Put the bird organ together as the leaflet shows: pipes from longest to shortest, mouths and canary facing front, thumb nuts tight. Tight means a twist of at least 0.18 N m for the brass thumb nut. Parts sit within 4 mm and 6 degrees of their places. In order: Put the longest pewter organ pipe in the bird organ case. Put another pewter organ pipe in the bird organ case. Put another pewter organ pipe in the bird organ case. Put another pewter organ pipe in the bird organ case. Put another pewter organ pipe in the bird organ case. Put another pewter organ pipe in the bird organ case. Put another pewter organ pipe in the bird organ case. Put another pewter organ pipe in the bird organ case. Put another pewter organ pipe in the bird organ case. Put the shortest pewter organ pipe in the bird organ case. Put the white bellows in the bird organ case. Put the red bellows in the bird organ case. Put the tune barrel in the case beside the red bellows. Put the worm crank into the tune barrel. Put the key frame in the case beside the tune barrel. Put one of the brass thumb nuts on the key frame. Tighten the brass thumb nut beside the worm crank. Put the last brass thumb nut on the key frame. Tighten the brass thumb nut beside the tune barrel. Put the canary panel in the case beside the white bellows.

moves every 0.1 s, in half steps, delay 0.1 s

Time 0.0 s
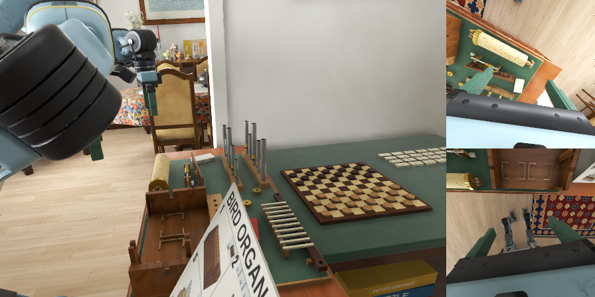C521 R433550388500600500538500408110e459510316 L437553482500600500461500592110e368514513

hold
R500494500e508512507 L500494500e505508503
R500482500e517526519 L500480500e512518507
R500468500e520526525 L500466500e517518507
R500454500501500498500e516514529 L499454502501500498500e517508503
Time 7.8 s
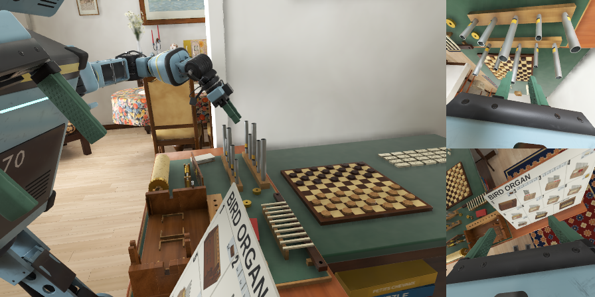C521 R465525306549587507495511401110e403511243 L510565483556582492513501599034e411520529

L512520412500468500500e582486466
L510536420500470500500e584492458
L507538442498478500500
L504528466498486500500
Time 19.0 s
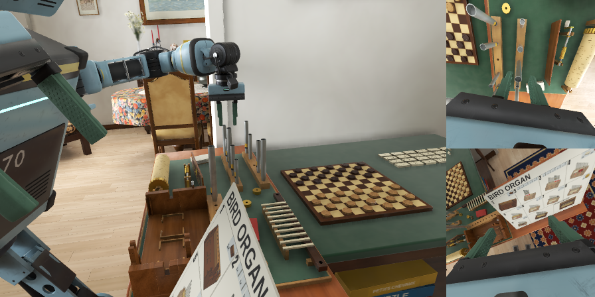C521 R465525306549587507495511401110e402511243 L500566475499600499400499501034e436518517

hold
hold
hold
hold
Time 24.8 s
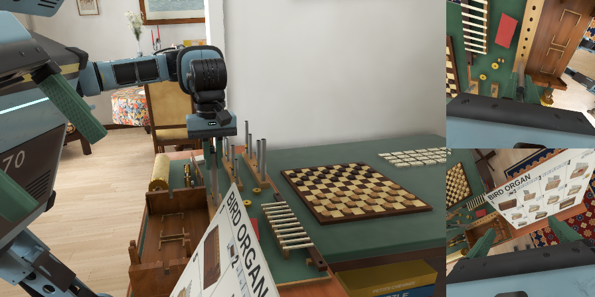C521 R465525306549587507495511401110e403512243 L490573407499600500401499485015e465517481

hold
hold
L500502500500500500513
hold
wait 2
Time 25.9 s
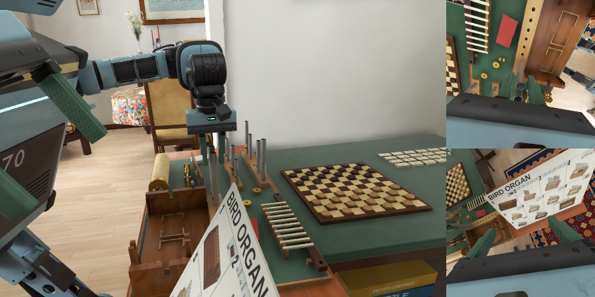C521 R466525306549587507495511401110e402511243 L490569407499600500401499485028e465514481

L529444531500512500500
L549460554500524500500
L559488569500530500500
L560512575500532500500
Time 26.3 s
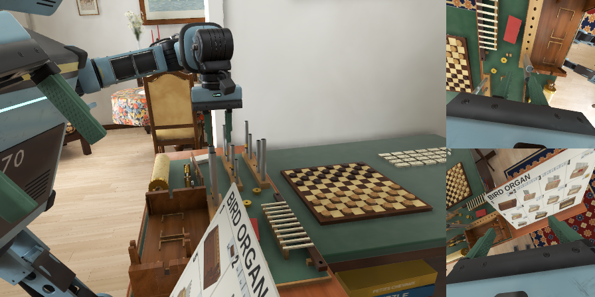C521 R465525306549587507495511401110e402511243 L495557413499600500400499495034e463510484

L560526577500532500500
L558530577500532500500
L560528577500532498500
L560526577502532498500
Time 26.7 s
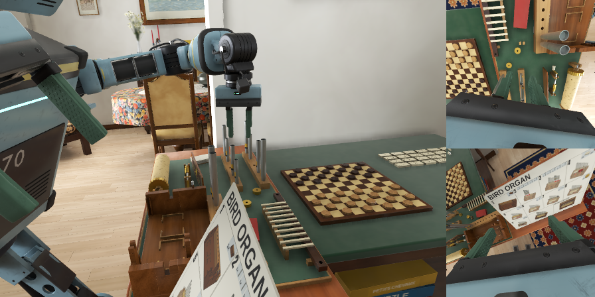C521 R466525306549587507495511401110e402511243 L509561430499600499402499519034e460514490

L560524575502532498500
L557524569500530500500
L544520552500522500500
L528512533500514498500
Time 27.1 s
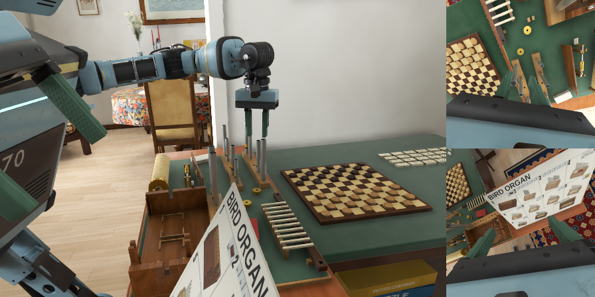C521 R466525306549587507495511401110e402511243 L522567446499600499409499541034e460517492

L513506515
hold
hold
hold
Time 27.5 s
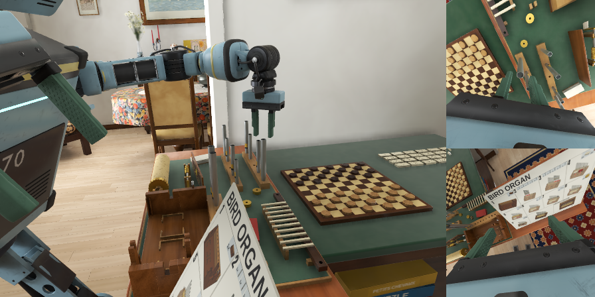C521 R466525306549587507495511401110e402511243 L526569450500600499412500547034e460518491

L500502500
L500512500e498498502
L500526500
L500538498
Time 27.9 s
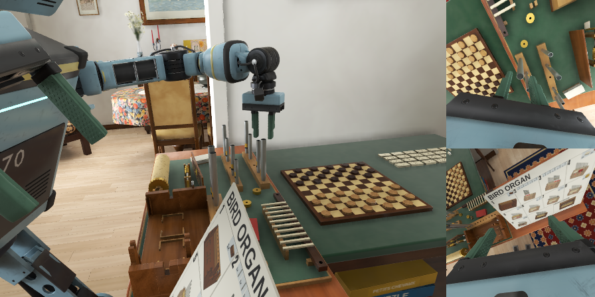C521 R466525306549587507495511401110e402511243 L526570450500600499412500547034e460518492

L498546498
L498542500
L500532500
L500518500500502500500
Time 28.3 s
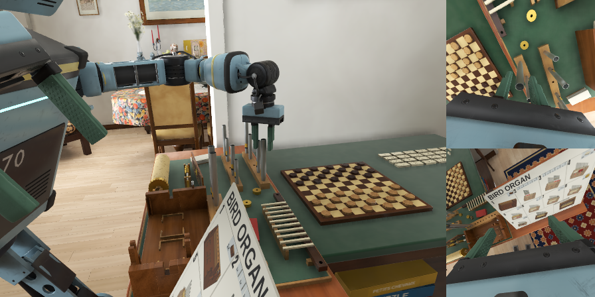C521 R466525306549587507495511401110e402511243 L526579450500600499412500547034e460522492

L500506500
hold
L500500500500500500466
hold
hold
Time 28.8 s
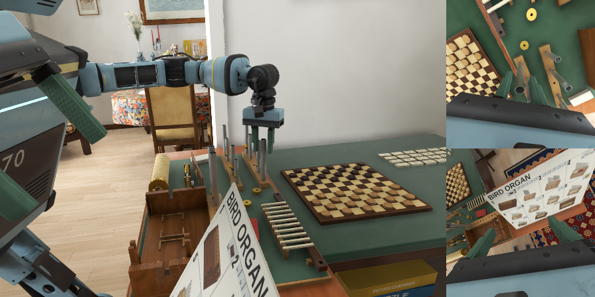C521 R466525306549587507495511401110e402511243 L526581450500600499412500548034e460523492

hold
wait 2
L500496500
L500482500
L500466500
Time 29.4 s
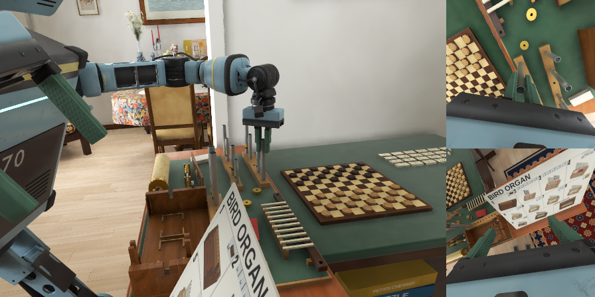C521 R466525306549587507495511401110e402511243 L526581450500600499412500548015e460523492

L500454498500498500500
L496446492500496500500
L482448463500486500500
L465456430500476500500
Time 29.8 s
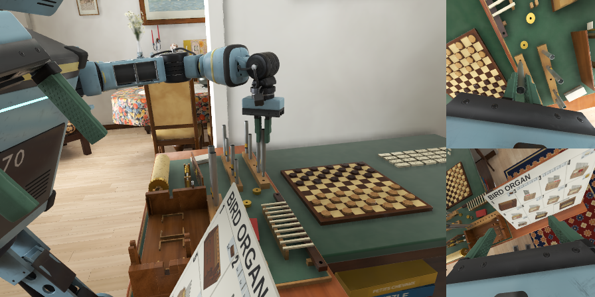C521 R466525306549587507495511401110e402511243 L525571449500600499411500546015e460519491

L456470410500470500500
L455478404500468500500e515484471
L455484402500468502500e518482463
L453488402500468502500e518484459
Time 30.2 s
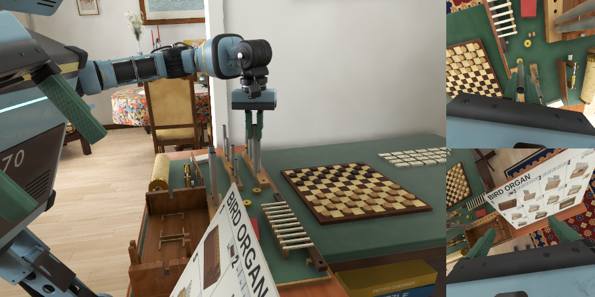C521 R466525306549587507495511401110e402511243 L517564432500600500404500527015e462515487

L451488402500468500500
L447488403500466500500
L444490407500466500500
L444496415500470500500
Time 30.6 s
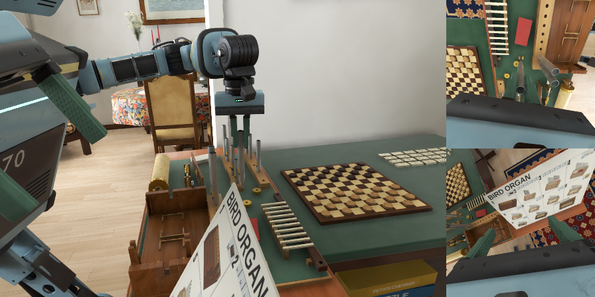C521 R466525306549587507495511401110e402511243 L505561410499600500400499502015e466512477

L446514451498480500500
L454532490498490502500
L465536510
L477530513500498500500
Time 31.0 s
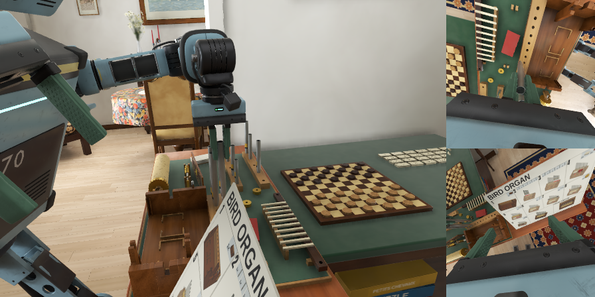C521 R466525306549587507495511401110e402511243 L494564399499600500401499486015e468513473

L488516507
L496504502
hold
hold
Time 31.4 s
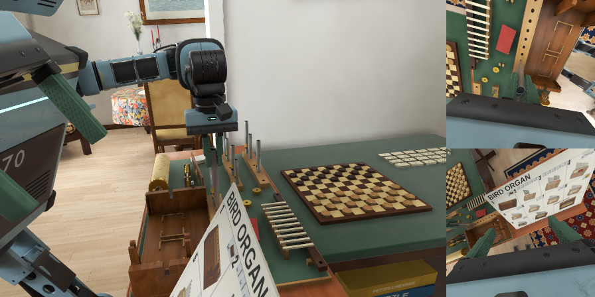C521 R466525306549587507495511401110e402511243 L490568401499600500401499486015e467515475

hold
L500504500
L500510500
L500512500
L500512502
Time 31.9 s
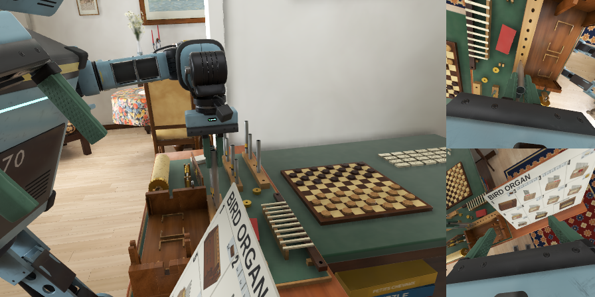C521 R466525306549587507495511401110e402511243 L491569401499600500401499486015e467515475

L500512502
L500510500
L500510500
L500512500
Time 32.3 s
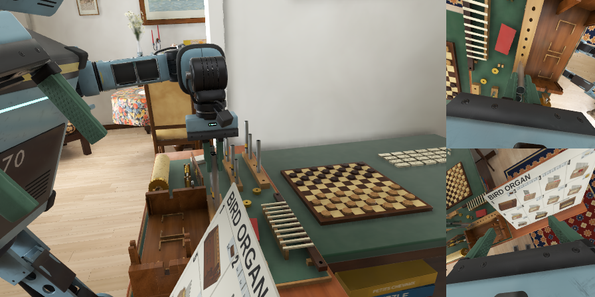C521 R466525306549587507495511401110e402511243 L491572401499600500401499486015e467517475

L500512500e500498500
L500510500
L500508500
hold
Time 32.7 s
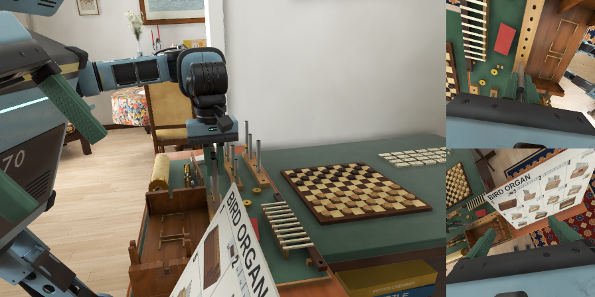C521 R466525306549587507495511401110e402511243 L491574401499600500401499485015e467517475

L500502500
L500500500
hold
hold
hold
hold
hold
L500500500500500500513
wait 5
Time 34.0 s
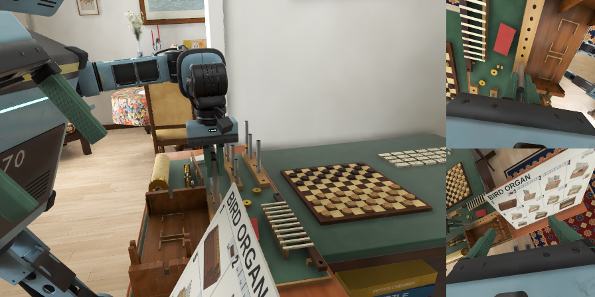C521 R466525306549587507495511401110e402511243 L491575401499600500401499486015e467517475

hold
hold
L500492500
L500472500
L500450502
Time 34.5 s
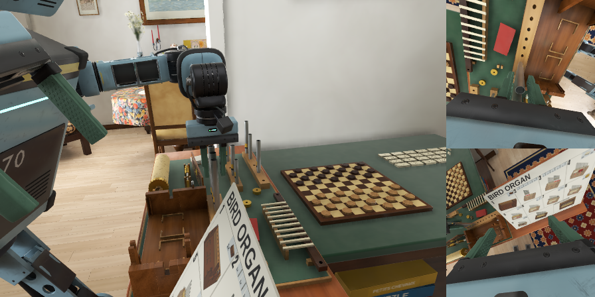C521 R466525306549587507495511401110e402511243 L490575401499600500401499486028e467517475

L502432504
L507430522500494500506
L517444557500484500500
L526464587500478500500
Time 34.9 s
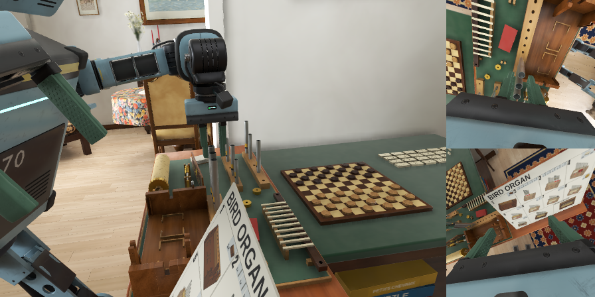C521 R466525306549587507495511401110e402511243 L491561403500600500401500484033e466511477

L529482604500476500500
L529494606500474500500e463500568
L529500606502472500500e459500566
L527506605502472500500
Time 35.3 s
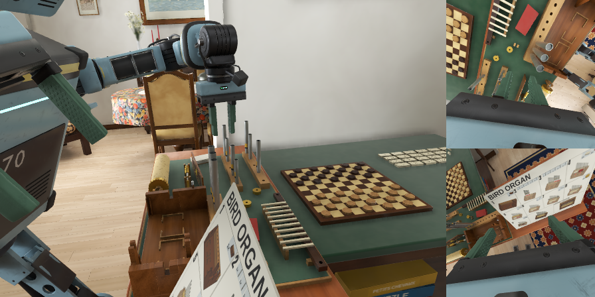C521 R466525307549587507495511401110e403512243 L497556424500600499406500466034e459510491

L527512607500474500500
L527520607500474500500
L527520605500472500500
L525520605502472500500
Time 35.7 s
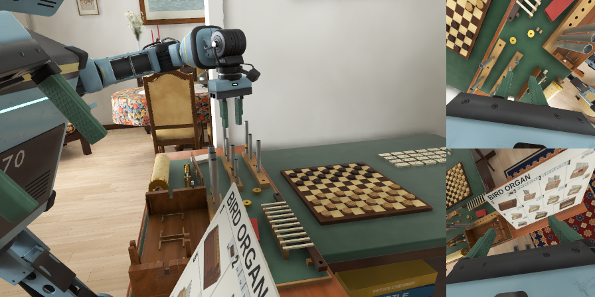C521 R466525306549587507495511401110e402511243 L504558447500600499415499448034e450512504

L525518605502474500500e464506534
L525518605500474500500
L525518605500474500500
L523520605502472500500
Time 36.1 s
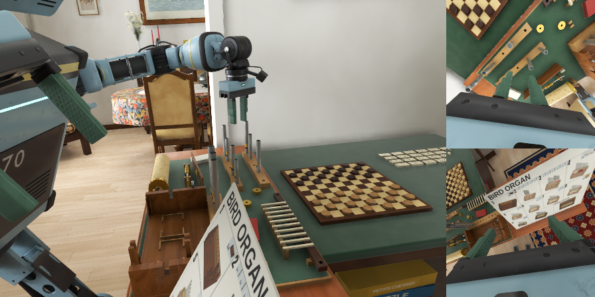C521 R466525306549587507495511401110e402511243 L510562470500600499427499431034e443515511

L525518605502472498500
L525518605500474498500
L523518605500474500500
L520518593500476500500
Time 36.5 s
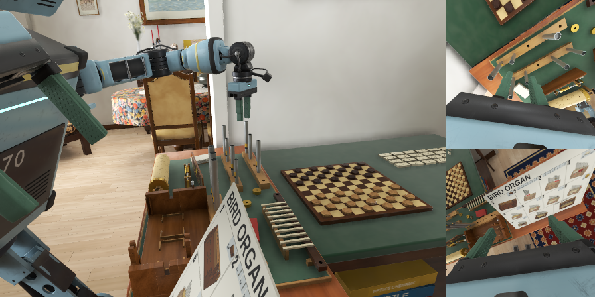C521 R466525306549587507495511401110e402511243 L515566494500600499443499418034e440517514

L515518567502484500500
L508514538502490500500
L503506514
hold
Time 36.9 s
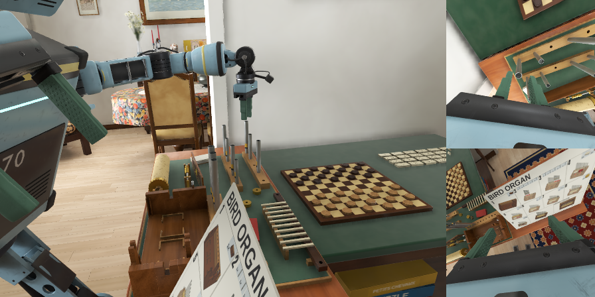C521 R466525306549587507495511401110e402511243 L518570509499600499455499411034e441519513

hold
L502514500
L502528500e500502500
L500540500
